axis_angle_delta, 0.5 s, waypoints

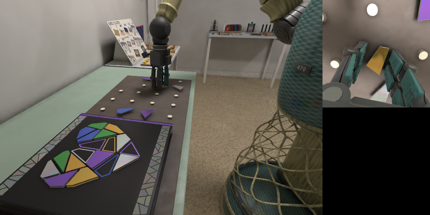R 635 -266 813, 0 0 -100, -69 -73 0, 45. Camera 743 477 1110, -13 -86 -50, -99 15 0

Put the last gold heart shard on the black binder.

position: 0.0 0.0 -0.1; rotation: 0.06 -0.91 0.41 0.1; gripper: 2.6
